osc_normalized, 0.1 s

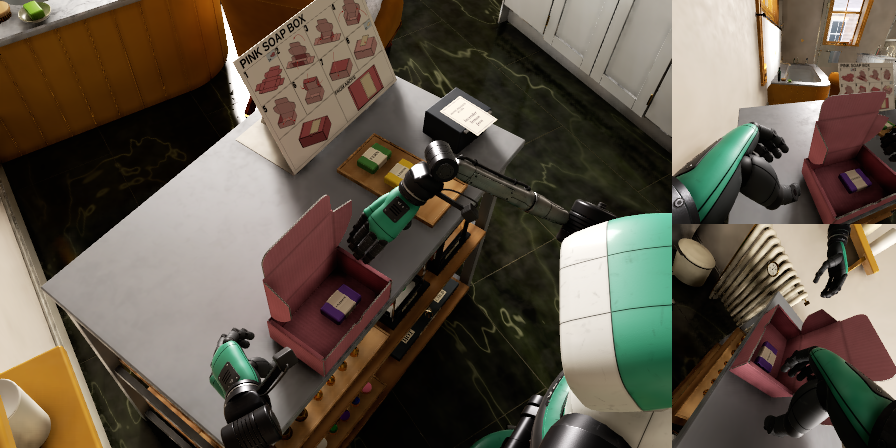R 547 -145 855, 27 -2 -96, 13 99 1, 68, tips 15 5 124, 21 88 125, 4 88 126, -13 89 121, -27 90 109. L 556 187 929, 8 -64 -76, -100 -1 -10, 47, tips 15 -16 125, 21 -78 125, 4 -78 126, -12 -78 122, -27 -80 109. Base. Camera 172 475 1904, 36 -47 -81, -80 -60 -1

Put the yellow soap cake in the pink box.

[0.018, -0.157, -0.008, 0.011, 0.009, -0.183, -0.38, 0.000, 0.000, 0.000, 0.000, 0.000, 0.000, 0.000, 0.000, 0.000, 0.000, 0.000, 0.000, 0.000, 0.000, 0.000, 0.000, 0.000, 0.000, 0.000, 0.000, 0.000, 0.03, 0.000, 0.000, 0.000, 0.000, 0.000, 0.000, 0.000, 0.000, 0.000, 0.000, 0.000, 0.000, 0.000, 0.000, 0.000, 0.000, 0.000, 0.000]
